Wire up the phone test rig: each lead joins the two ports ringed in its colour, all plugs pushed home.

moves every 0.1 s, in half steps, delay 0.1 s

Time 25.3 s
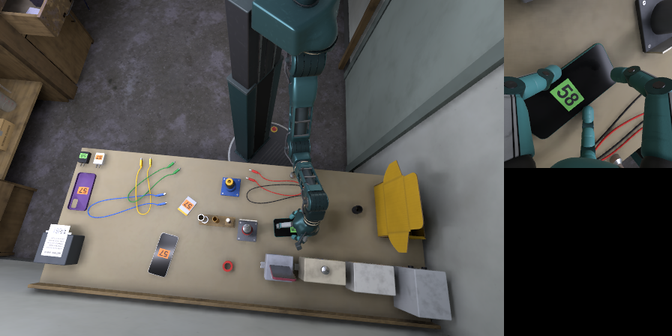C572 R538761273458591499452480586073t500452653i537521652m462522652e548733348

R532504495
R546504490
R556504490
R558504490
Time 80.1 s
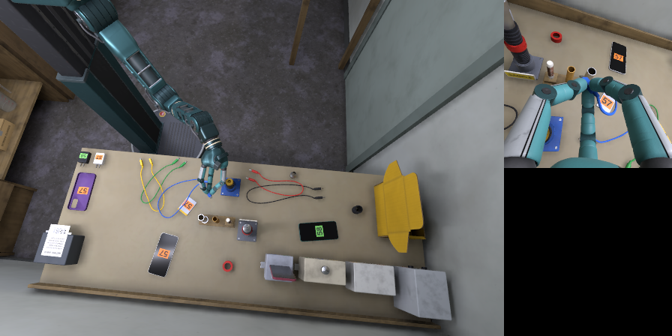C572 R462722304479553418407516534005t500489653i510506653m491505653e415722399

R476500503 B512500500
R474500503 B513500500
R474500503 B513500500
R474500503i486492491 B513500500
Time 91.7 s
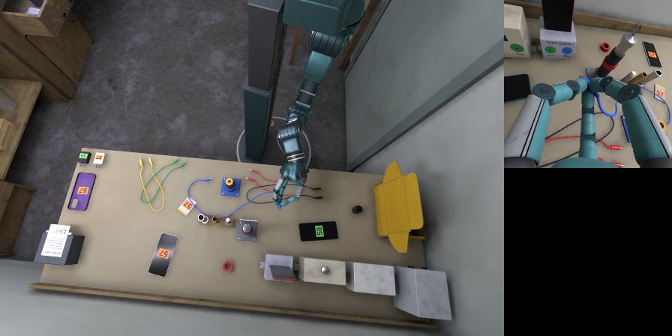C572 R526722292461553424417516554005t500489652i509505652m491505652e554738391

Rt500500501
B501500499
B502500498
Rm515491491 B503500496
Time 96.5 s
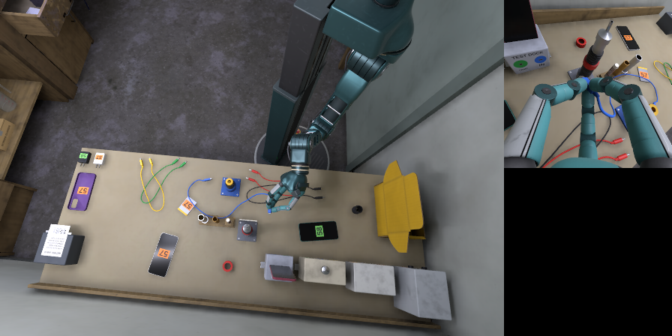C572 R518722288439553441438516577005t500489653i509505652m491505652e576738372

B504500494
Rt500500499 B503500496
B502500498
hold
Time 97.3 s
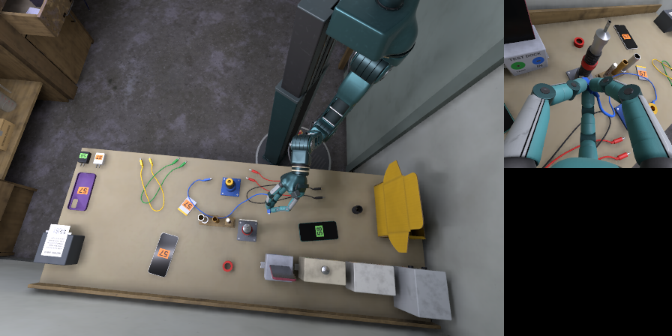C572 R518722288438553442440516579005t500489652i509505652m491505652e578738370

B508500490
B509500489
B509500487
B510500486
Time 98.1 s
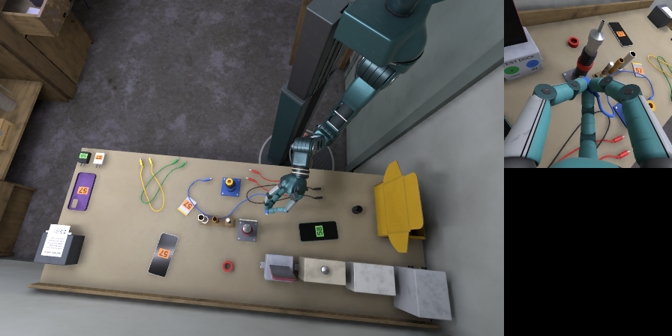C572 R516722287434553446446516582005t500490653i509505652m491505652e582738366

B507500490
Rt500500501 B506500492
B505500494
B503500496
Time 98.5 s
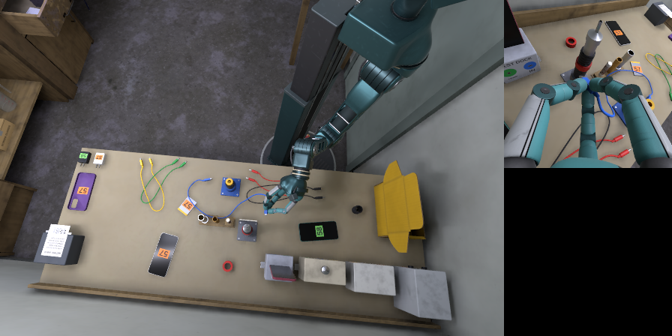C572 R515722287433553448448516584005t500489652i509505652m491505652e583738363

hold
hold
hold
R504508492500500504500 B500500500
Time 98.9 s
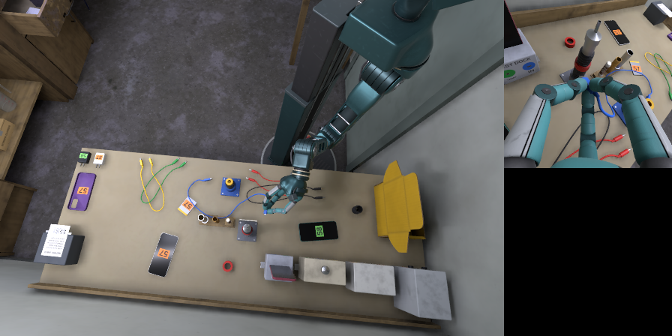C572 R515722287432553449449516584005t500490653i509505652m491505652e583738363

R507518482498498508500t500500499
R515532467496496514500
R517542459495494522500
R518546455493490528500
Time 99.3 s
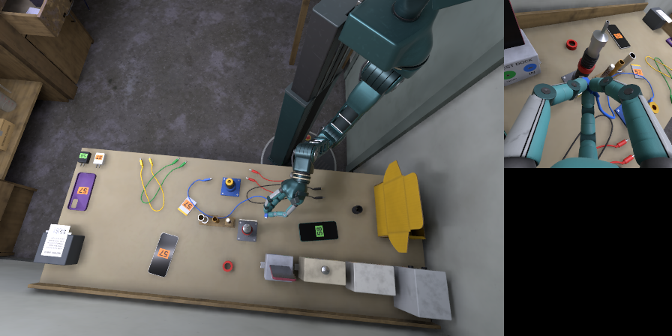C572 R516726283430548447447514584005t500489652i509505652m491505652e587739365

R518548455491490532500t500500501
R520548455491490534500
R520548453493490534500
R518550451493490534500
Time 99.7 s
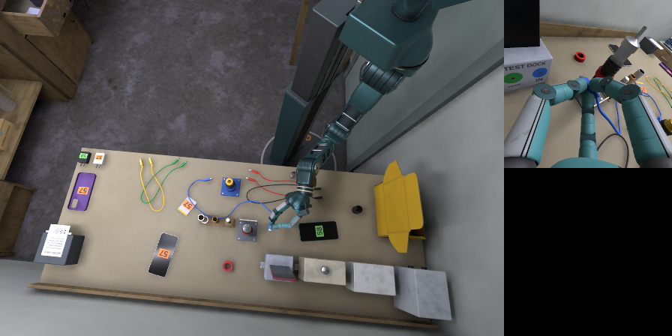C572 R520736273425529440439506579005t500489653i509505652m491505652e594740369

R516556453491490532500
R511558460493492524500
R505556468497496516500i485491491
R503542478t500500499
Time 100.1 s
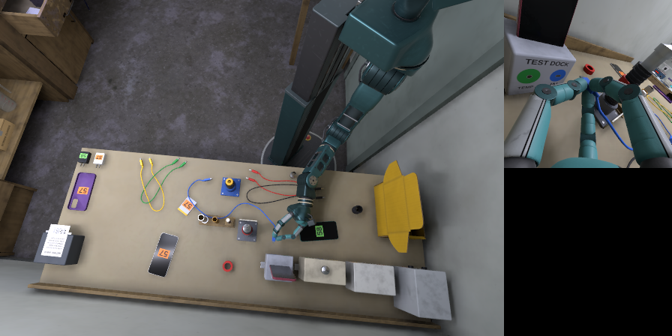C572 R524747263425509435434496575005t500489653i509505652m491505652e594740368

R500528488500498504500
R500512494
hold
hold
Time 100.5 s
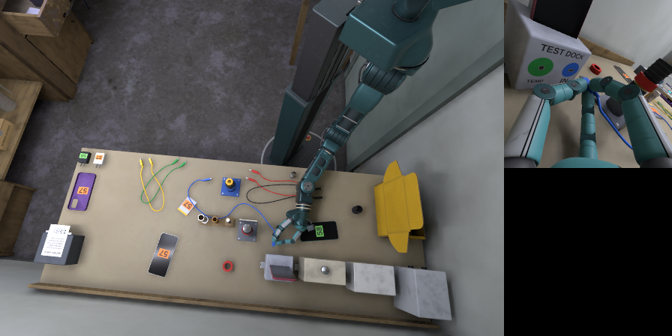C572 R524754260425505434434494575005t500490652i509505653m491505652e592740365

hold
R500506488500502500500
R501512476
R501510474498502500500
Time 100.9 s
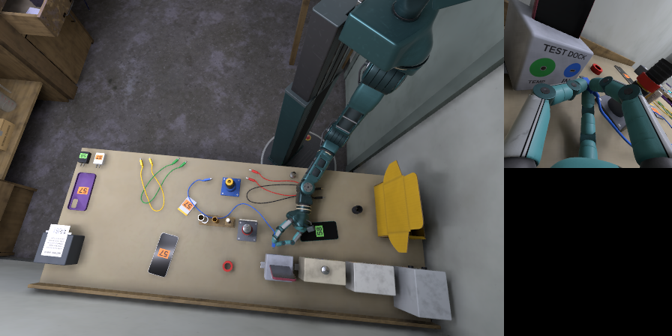C572 R524755258425505435434494575005t500490652i509505653m491505652e592739364

R499506478
R498504486i485491490
R496502494
R494504498
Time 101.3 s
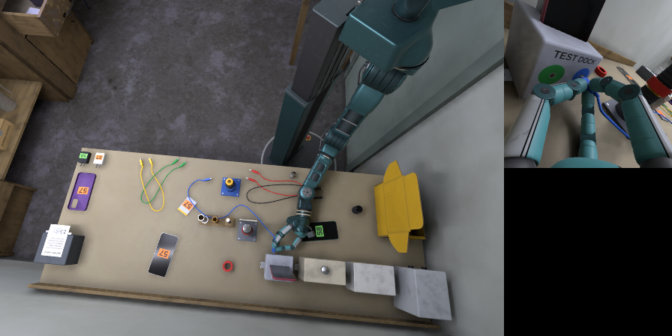C572 R524756254424504435435494576005t500490652i509505652m491505652e590739360

R496502498
R498500496t500500501
R500500494
R500500492
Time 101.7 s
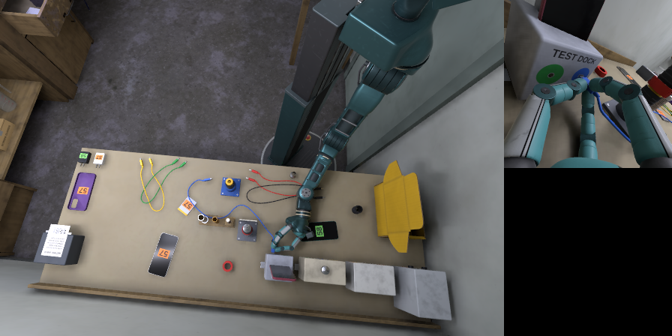C572 R523756254424504435435494576005t500490652i509505652m491505652e589738359

R500500490
Rt500499500
R498500492i485491491
hold
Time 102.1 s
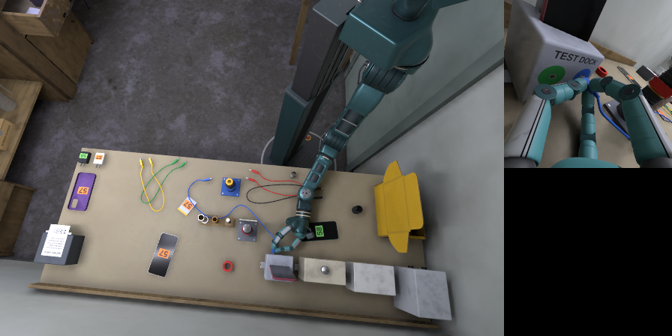C572 R523757253424505435435494576005t500489653i509505652m491505652e589738359

Rm516491491
hold
R498500490
R496500488
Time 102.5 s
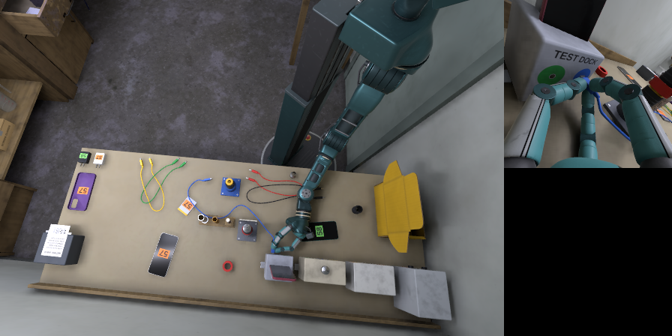C572 R523757253424505435435494576006t500489653i509505652m491505652e589738359

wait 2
Rt500501500
hold
R498498490
R498498486
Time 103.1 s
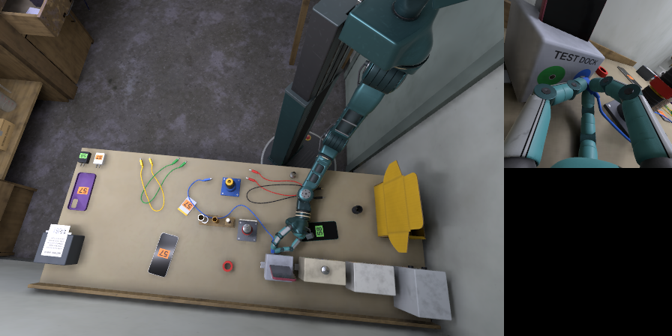C572 R523757253424505435435494576005t500489653i509505652m491505652e589738358

R497498484
hold
Ri485491492
hold
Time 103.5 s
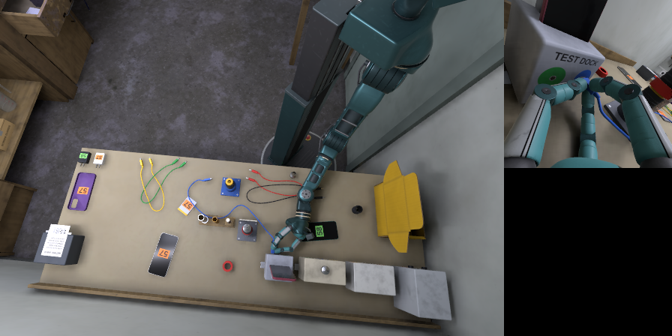C572 R523757253424505435435494576005t500489653i509505652m491505652e589738358

hold
R495500482
R495500480t500500499
hold
hold
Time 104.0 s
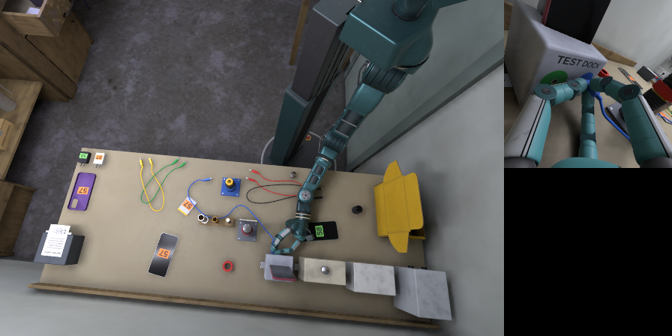C572 R523757251424505435435494576005t500490652i510506653m491505652e588738357

Rt500498501
R498498494
Rt500495501i487492491m512493491
R500500498t500490501i490494491m509495492
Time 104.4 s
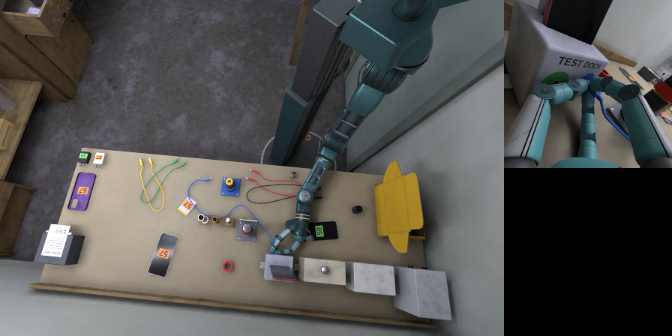C572 R523757251424505435435494576005t500490651i510506653m491505652e588737356

R500500502t500489501i491495491m508496492
R502500504t500488502i492496492m507496493
R502500506t500488504i493496493m506497494
R504500508t500488505i494496495m504497495
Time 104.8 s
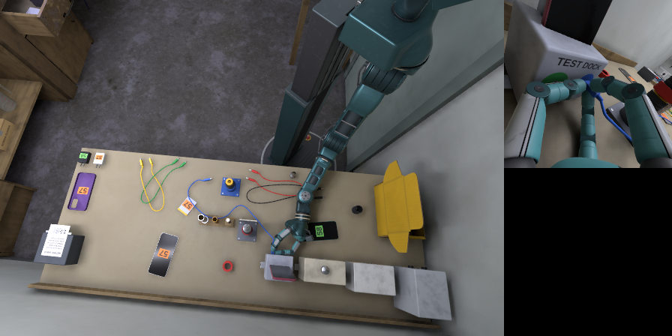C572 R522757251424505435435494576007t500488649i510506650m491505650e588738357

R508500510500500500500t500487506i494497496m503498496
R512500512502500496500t500487506i495497497m503499497
R518498513506500492500t500484504i500500498m498501498
R525496517512500488500t500486503i501501499m497502499
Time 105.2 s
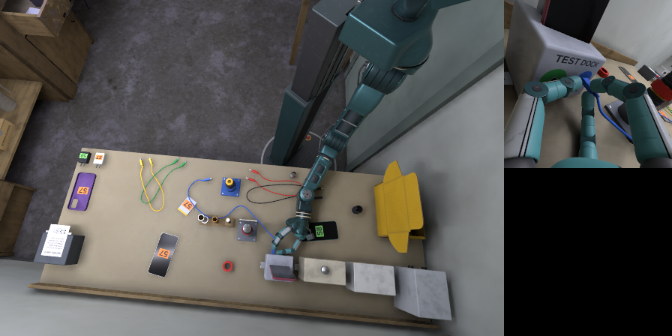C572 R524756253424507435435494575013t500480653i510506649m490506649e589738358

R531492521515500483500i503502500m496502500
R535490525517500477500t500491500i511507503m489506503
R537490531519500475500t500496498i516509504m485509504
R535490535521502475500t500494497i519511503m482510503
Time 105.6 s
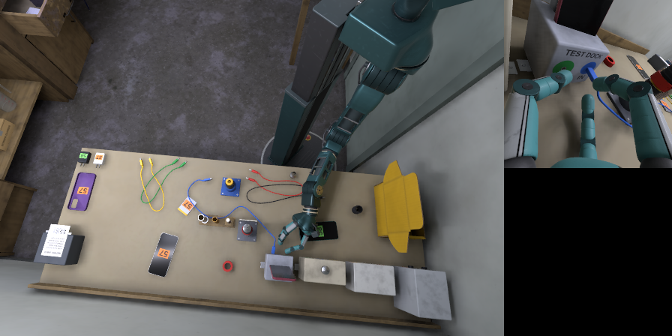C572 R531755257427525436433495574033t500466654i517510650m482510650e593740364

R533492533521502475500t500496499m487508502
R529494525517502479500
R525492519513500484500t500499500
R521486515508500490500t500495500i506504500m494503500
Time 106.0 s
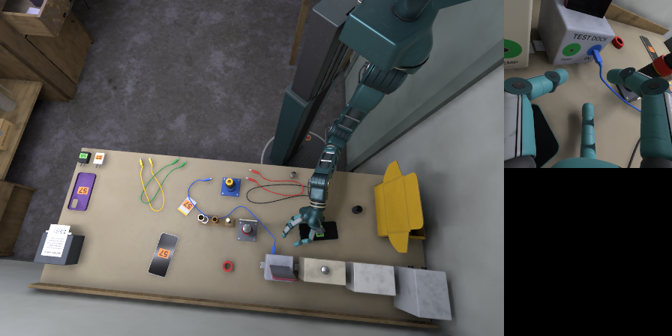C572 R538754264432545442433495574060t500461653i532519652m467519652e595740368

R516478513504502494500t500489500i510506500m490506500
R524474507510506492500t500485500i514508500m486508500
R532476505518508485500t500483500i515509500m484509500
R536480501523512481500t500485500i514508500m486508500
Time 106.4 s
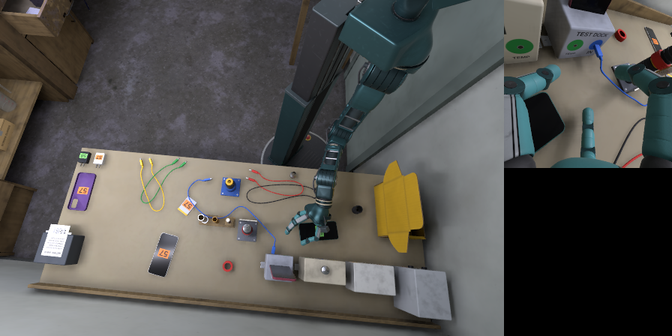C572 R543749267434553447434494575086t500448653i544525652m456525653e596740368

R534486501525514477500
R534488499525514477500
R532488499525514477500
R532490499527516477500
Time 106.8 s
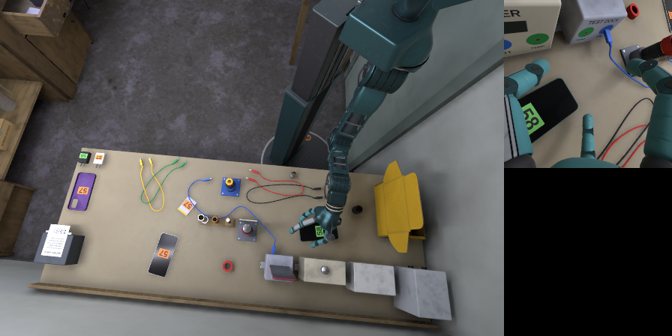C572 R550747267440571464441490580111t500436653i555532652m445532653e593738357

R532492499527516477500
R534494499527514477500
R536496499525512477500
R534506499521512481500
